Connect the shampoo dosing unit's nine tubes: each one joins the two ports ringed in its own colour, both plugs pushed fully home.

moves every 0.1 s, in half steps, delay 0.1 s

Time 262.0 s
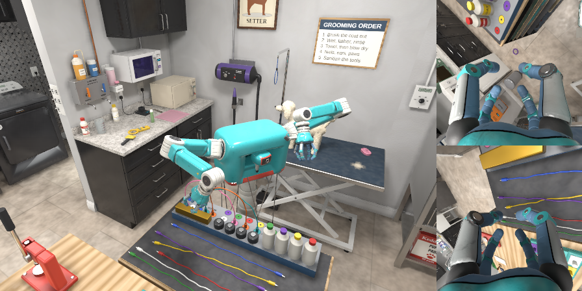C529 R469696464457586526500529404032t500478623i523500623m500523623r477500623e445646507 L605671515505585448425538554044t500528623i529500623m500471623r471500623e665630580

hold
hold
L503500499
hold
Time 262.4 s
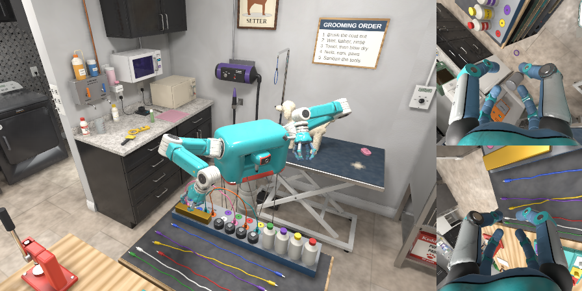C529 R467695466458587527499529404032t500478623i523500623m500523623r477500623e444646508 L604671516505585447426538555044t500528623i529500623m500471623r471500623e665630578

hold
hold
R501496503
hold
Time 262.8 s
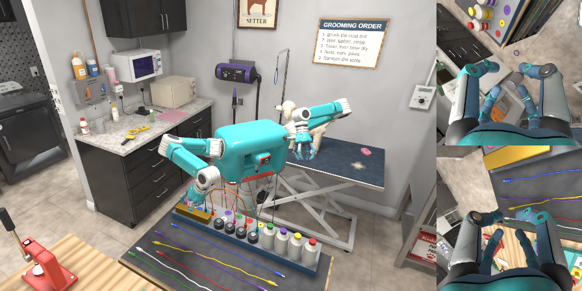C529 R467695466458587527499529404032t500478623i523500623m500523623r477500623e444646508 L604671516505585447426538555044t500528623i529500623m500471623r471500623e665630578

R497498501 L497498501 B500500500
R489504498499500494500 L486498500500502500500
R480512494496500488500 L469498496497504501500
R462520492494500480500 L443496496497506501500
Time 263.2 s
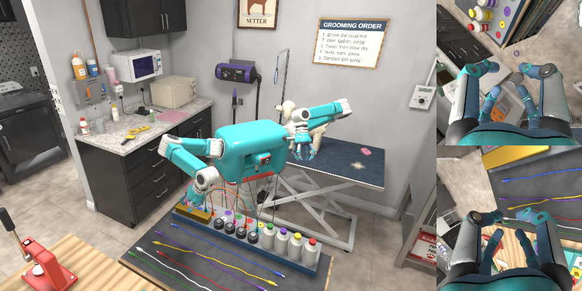C529 R465697465462589526500528404032t500478623i523500623m500523623r477500623e442647510 L601671515504585447427538556044t500528623i529500623m500471623r471500623e663629576

R450526489492498473500 L425496494496508499500
R442532483489498469500 L414498489496508499500
R439536479489498466500 L405498488494510501500
R439536479489496466500 L405496488494510501500e429484465
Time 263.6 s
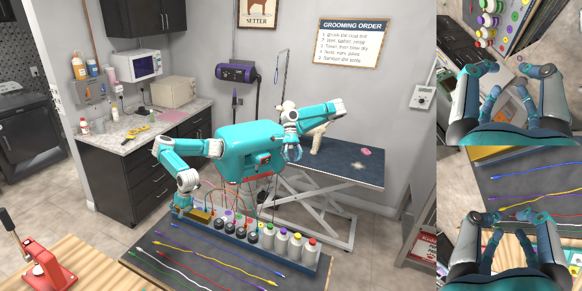C529 R453705461483597519507520402032t500478623i523500623m500523623r477500623e432653517 L582671513500583444430540559044t500528623i529500623m500471623r471500623e650627567

R438536481489492469500 L408498490494510501500e428486472
R440538482496490488500 L417498491496508502500
R442538479505488511500 L427498490497508501500
R446538476511488527500 L442498490497508501500
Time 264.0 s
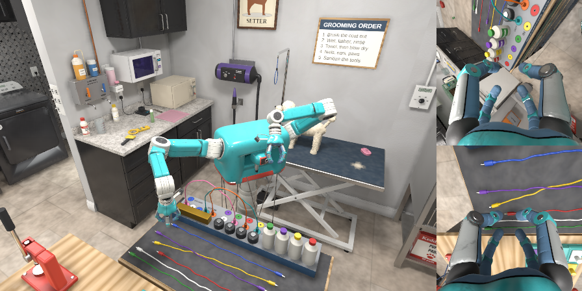C529 R440713457491598516516517403032t500478623i523500623m500523623r477500623e429656519 L564671510496581442434541563044t500528623i529500623m500471623r471500623e635625562

R445540478514490533500 L452498493497506501500
R444538480514492533500e536504457 L463496497497504501500
R443540481514494533500 L474498500
R446542481514494533500 L487498501
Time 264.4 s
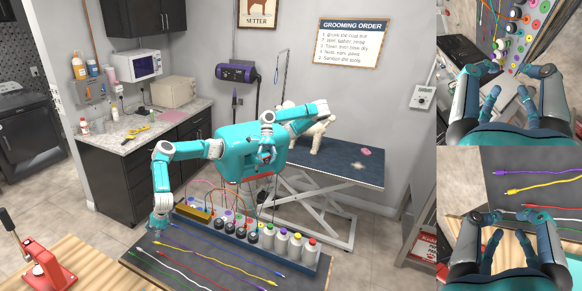C529 R427722452466591525516532407032t500478623i523500623m500523623r477500623e437658509 L555671509494580441436542564044t500528623i529500623m500471623r471500623e628625559

R447550482515494532500
R453556488513494528500 L500498500
R461562494509496523500
R472558498506496516500
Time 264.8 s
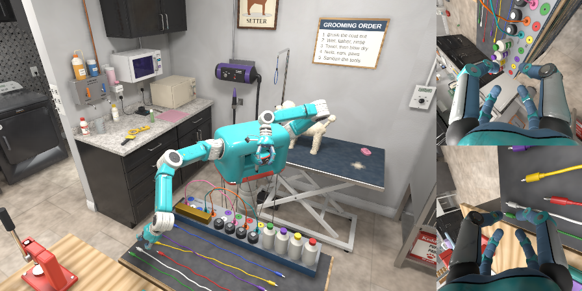C529 R416735449447578532511544411032t500478623i523500623m500523623r477500623e444666500 L555671509494580441436542564044t500528623i529500623m500471623r471500623e628625559

R483550503505498511500
R489538505
R493524503501498503500
R496512502
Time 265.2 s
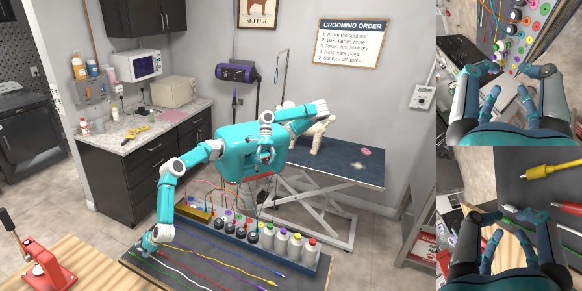C529 R413744450442575533510547412032t500478623i523500623m500523623r477500623e446672497 L555671509494580441436542564044t500528623i529500623m500471623r471500623e628625559

hold
hold
hold
R486504510500502500500
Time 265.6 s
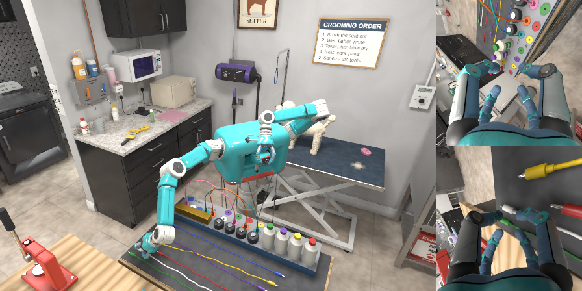C529 R413745449442574533510547412032t500478623i523500623m500523623r477500623e446673497 L555671509494580441436542564044t500528623i529500623m500471623r471500623e628625559

R472514520500504500500
R469524522500504500500
R472528520500504500500
R481522514 L499498502
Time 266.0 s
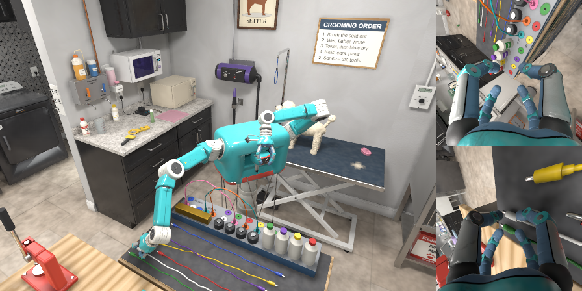C529 R407750453443574535508547412032t500478623i523500623m500523623r477500623e444675498 L555671509494580441436542564044t500528623i529500623m500471623r471500623e628625559

R490516508
R495508504
Rm500500501 L497496501500502500500
hold
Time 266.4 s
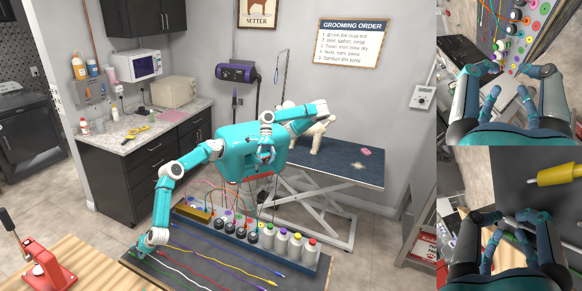C529 R406751454443575535508547412031t500478623i522500623m500522622r477500623e443676498 L555671509493580441436542564044t500528623i529500623m500471623r471500623e628625559

L497498501
Rm500501501
Ri502500501
Rt500504500i499500501m500498501r503500500
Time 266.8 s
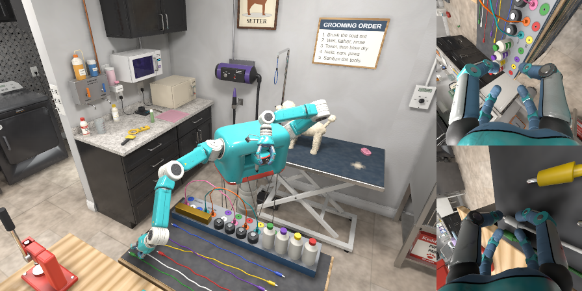C529 R406751454443575535508547412031t500478623i522500623m500522623r477500623e443676498 L555671509493580441436542565044t500528623i529500623m500471623r471500623e628625559

R498502503t500506500i497500501m500496501r505500500
R498498503502496501500i496500501r505500500
Rt500506500i496500500m500495500r505500500
Rt500505500i495500500m500494500r505500500
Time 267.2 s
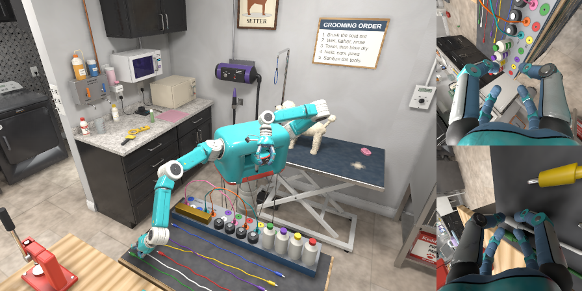C529 R406751454442574534509547412021t500484623i519500623m500518624r482500623e443676499 L555671509493580441436542565044t500528623i529500623m500471623r471500623e628625559

R500498500500500500500t500505500i494500500m500494500r505500500
Rt500506500i499500500m500499500r505500500
R500500500t500506500i500500499m500500499r506500500
Rt500506500r506500500
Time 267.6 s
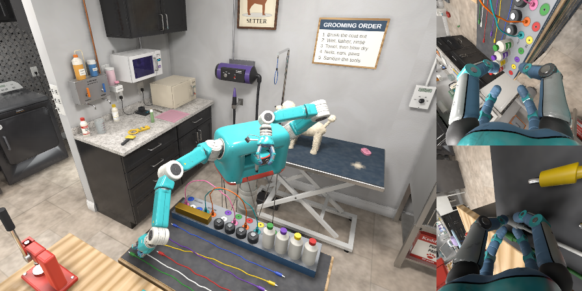C529 R406751454442574534509548412013t500491624i518500624m500517624r487500624e443676499 L555671509493580441436542565044t500528623i529500623m500471623r471500623e628625559

Rt500506500r506500500
R502502501t500505500r506500500
Rt500500499r507500499
Rt500505497i495500498m500494497r506500496
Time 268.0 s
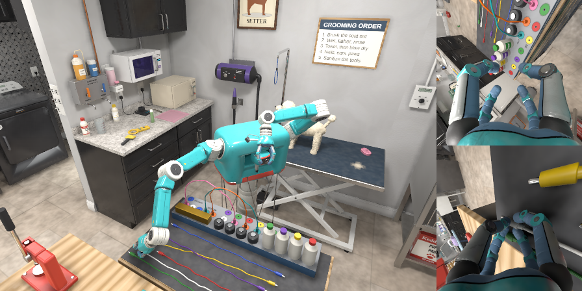C529 R406751454442574534509547412010t500494625i518500623m500517624r491500625e443676499 L555671509493580441436542565044t500528623i529500623m500471623r471500623e628625559

R500504500t500510494i488500495m500486494r513500492
Rt500515491i481500490m500480489r519500486
Rt500515490i481500490m500480489r520500486
Rt500515491
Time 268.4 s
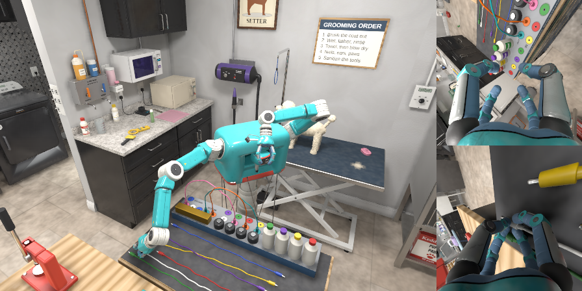C529 R406752454442574534509548412007t500495623i515500622m500515623r493500623e443676499 L555671509493580441436542565044t500528623i529500623m500471623r471500623e628625559

Rr519500487
Rm500480489
Ri483500491
hold
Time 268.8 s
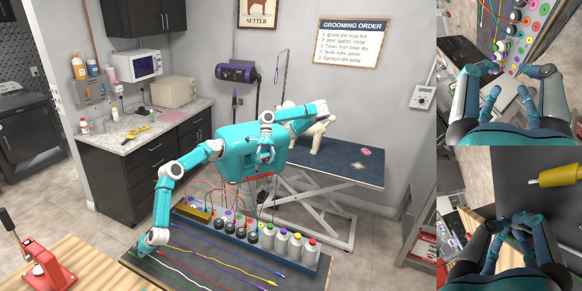C529 R406752454442574534509548413007t500495623i515500622m500515623r493500623e443676499 L555671509493580441436542565044t500528623i529500623m500471623r471500623e628625559

R500500500
R500498500
R500492500
R500486500
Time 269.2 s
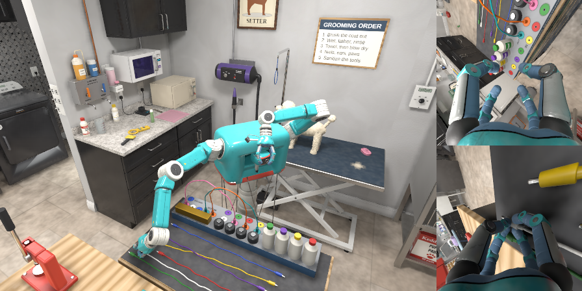C529 R406751454442574534509548413006t500496623i515500622m500515623r494500623e443676499 L555671509493580441436542565044t500528623i529500623m500471623r471500623e628625559

R502476501
R502472501
R502480501i483501491m499480489
Ri483501491m499480489
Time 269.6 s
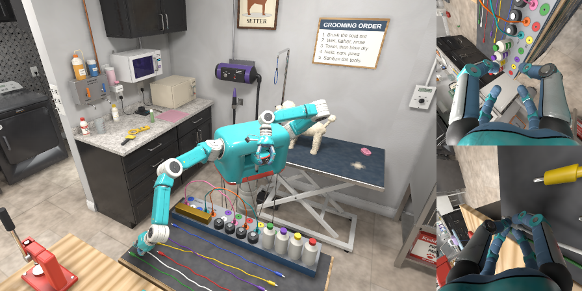C529 R407747454442574534509547412006t500496623i515500622m500515623r494500623e442673500 L555671509493580441436542565044t500528623i529500623m500471623r471500623e628625559

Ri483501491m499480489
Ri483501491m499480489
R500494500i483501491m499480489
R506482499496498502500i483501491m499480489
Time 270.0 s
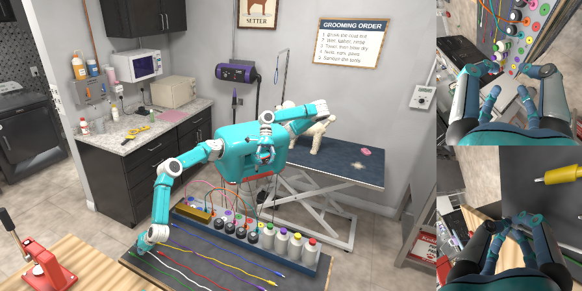C529 R407747454442574534509548412006t500496623i515500622m500515623r494500623e442673500 L555671509493580441436542565044t500528623i529500623m500471623r471500623e628625559

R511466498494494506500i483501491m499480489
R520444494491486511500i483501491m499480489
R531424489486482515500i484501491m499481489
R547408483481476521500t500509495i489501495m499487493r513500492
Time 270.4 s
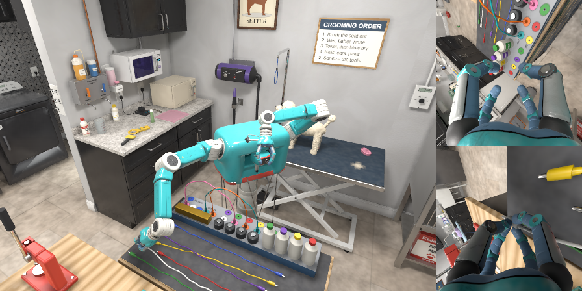C529 R411735452434572523514542410004t500497623i515500622m500514623r493500623e439665504 L555671509493580441436542565044t500528623i529500623m500471623r471500623e628625559

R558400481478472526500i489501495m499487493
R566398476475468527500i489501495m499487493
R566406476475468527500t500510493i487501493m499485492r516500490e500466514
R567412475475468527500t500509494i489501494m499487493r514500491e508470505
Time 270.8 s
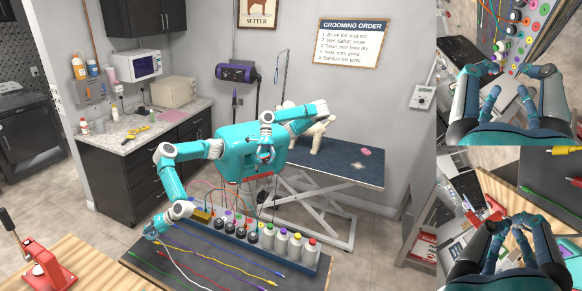C529 R425714446419558494528529409005t500497623i515500622m500515623r493500623e437656510 L555671509493580441436542565044t500528623i529500623m500471623r471500623e628625559

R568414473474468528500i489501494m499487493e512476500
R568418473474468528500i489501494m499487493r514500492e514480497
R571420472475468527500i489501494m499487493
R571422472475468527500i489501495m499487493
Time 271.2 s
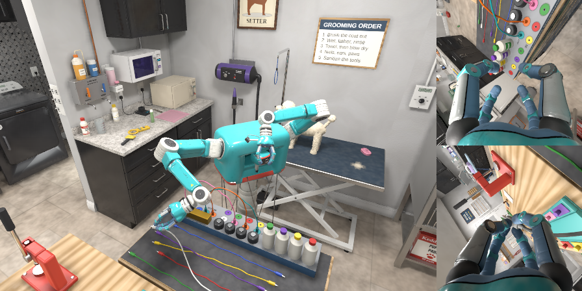C529 R440695439414536463546520413005t500497622i515500622m500515623r493500623e440652509 L555671509493580441436542565044t500528623i529500623m500471623r471500623e628625559

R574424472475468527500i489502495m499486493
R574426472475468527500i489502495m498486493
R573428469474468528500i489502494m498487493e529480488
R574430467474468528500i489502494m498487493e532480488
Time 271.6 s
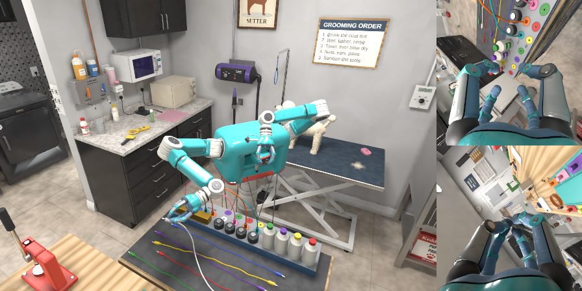C529 R457679431422509438562515423005t500497622i515500622m500515623r493500623e445648507 L555671509493580441436542565044t500528623i529500623m500471623r471500623e628625559

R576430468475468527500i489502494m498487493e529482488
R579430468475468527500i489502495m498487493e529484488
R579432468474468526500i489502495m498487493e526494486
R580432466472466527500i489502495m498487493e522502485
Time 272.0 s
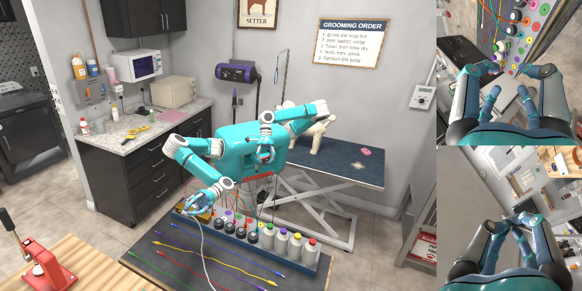C529 R475663423440481422576516437004t500497622i515500622m500515623r493500623e452645504 L555671509493580441436542565044t500528623i529500623m500471623r471500623e628625559

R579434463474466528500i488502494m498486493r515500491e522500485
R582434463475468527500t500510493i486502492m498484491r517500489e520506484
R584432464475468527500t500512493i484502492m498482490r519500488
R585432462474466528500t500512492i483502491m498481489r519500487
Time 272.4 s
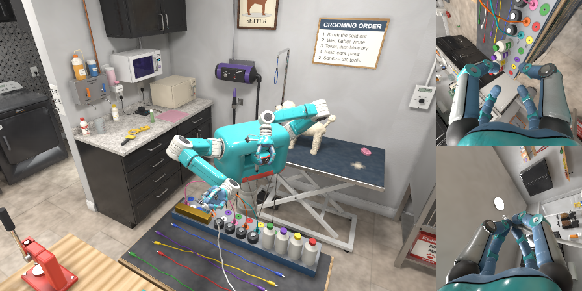C529 R493648414467455417586523454004t500497622i515500622m500514623r493500623e457645500 L555671509493580441436542565044t500528623i529500623m500471623r471500623e628625559

R583430461474466528500i483502491m498481489
R585430462475468527500i483502491m498481489
R585430462475468527500i483502491m498481489
R582430463475468527500i483502491m498481489
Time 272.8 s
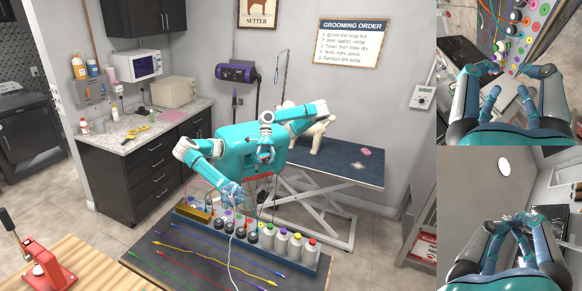C529 R513632405499436423589534470003t500498622i515500622m500514623r493500623e466645497 L555671509493580441436542565044t500528623i529500623m500471623r471500623e628625559

R576432464477470523500i483502491m498481489
R565440471482476520500i483502491m498481489
R551446476485480516500i483502491m498481489
R536454485488484511500t500509495i486502493m498484492r517500490
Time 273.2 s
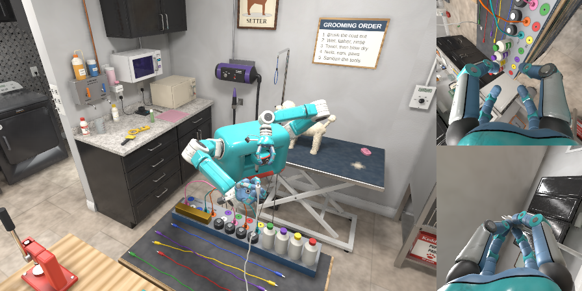C529 R529619398524427436587545481003t500498622i515500622m500514623r493500623e477647493 L555671509493580441436542565044t500528623i529500623m500471623r471500623e628625559

R520466492493490507500t500507496i489502495m498487494r514500492
R508478498i489502495m498487494
Ri489502494m498487493
Ri489502494m498486492
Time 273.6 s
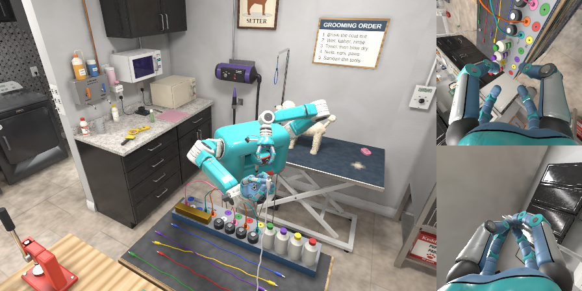C529 R532615397529426439586548484004t500497622i515500622m500515623r493500623e480647492 L555671509493580441436542565044t500528623i529500623m500471623r471500623e628625559

Ri489502494m498486492
Ri489502494m498487493
Ri488502494m498487493
Ri488502494m498487493
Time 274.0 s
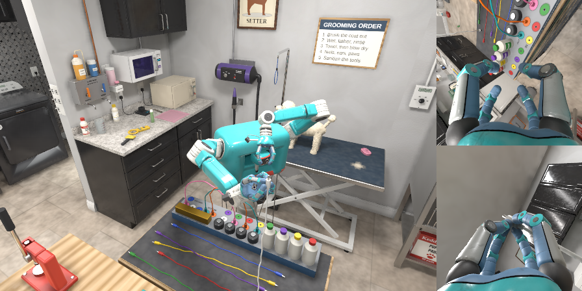C529 R532615397529426439587547484004t500497622i515500622m500514623r493500623e480647492 L555671509493580441436542565044t500528623i529500623m500471623r471500623e628625559

Ri488502494m498487493
Ri488502494m498487493
Ri488502494m498487493
R498496503i488502494m498487493
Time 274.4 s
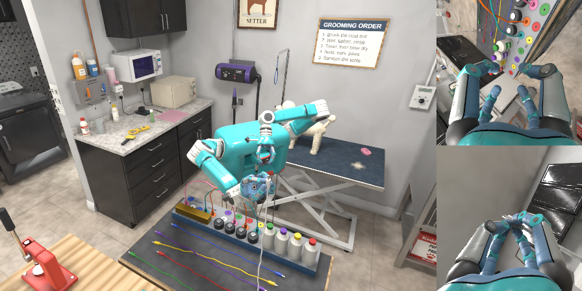C529 R532615397529426439587547484004t500497622i515500622m500514623r493500623e480647492 L555671509493580441436542565044t500528623i529500623m500471623r471500623e628625559

Ri488502494m498487493
R498492503i488502494m498487493
R499482502498500499500i488502494m498487493
R501470503498500496500i488502494m498487493
